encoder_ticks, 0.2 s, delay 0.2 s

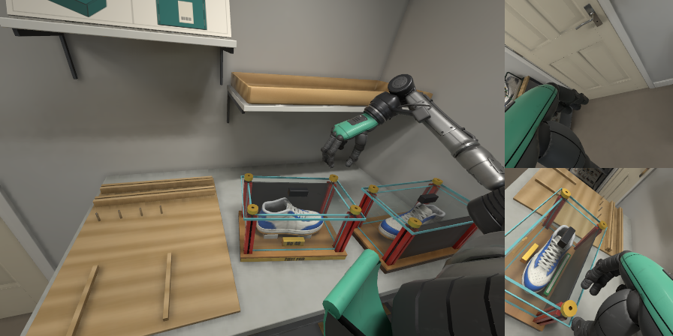R joints 129 103 -98 76 114 -101 -72, 329 -598 225, 1 -1 -100, 60 80 -1, 37, tips 15 21 124, 23 73 125, 6 73 125, -10 40 66, -21 39 60. L joints 93 74 -33 96 80 -107 15, 444 427 421, 0 1 -100, -100 0 0, 96, tips 15 12 123, 21 -106 124, 4 -106 125, -13 -107 122, -28 -104 102. Torso joints 240. Base. Head -42 26. Camera 128 -61 494, 61 -60 -52, -66 -75 9
3516,3216,930,2907,3346,901,1227,37,15,21,124,23,73,125,6,73,125,-10,40,66,-21,39,60,3108,2886,1669,3142,2962,826,2222,96,15,12,123,21,-106,124,4,-106,125,-13,-107,122,-28,-104,102,240,0,0,2048,1573,2342

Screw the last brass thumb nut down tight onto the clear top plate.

3510,3210,920,2895,3357,902,1224,37,15,22,124,23,72,125,6,72,125,-10,40,66,-21,39,60,3108,2886,1669,3141,2962,826,2222,96,15,12,123,21,-106,124,4,-106,125,-13,-107,122,-28,-104,102,240,0,0,2048,1574,2342
